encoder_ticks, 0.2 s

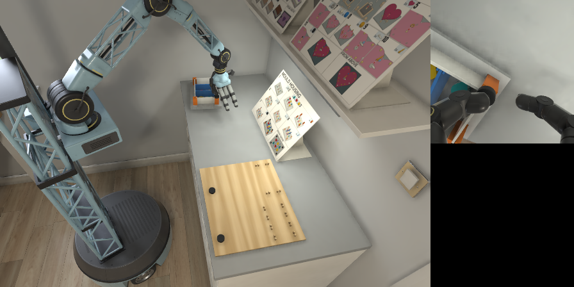R joints -3 49 0 91 2 40 93, 797 40 77, 1 2 -100, -2 -100 -2, 34, tips 0 -29 153, 30 124 157, 0 29 160, -30 124 157. Torso joints 599. Camera 50 -967 966, 41 57 -71, 82 -57 1
2017,2604,2048,3079,2066,2503,3102,34,0,-29,153,30,124,157,0,29,160,-30,124,157,599

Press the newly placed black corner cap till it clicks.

2006,2608,2036,3077,2058,2505,3113,43,0,-36,162,30,124,157,0,30,160,-30,124,157,598
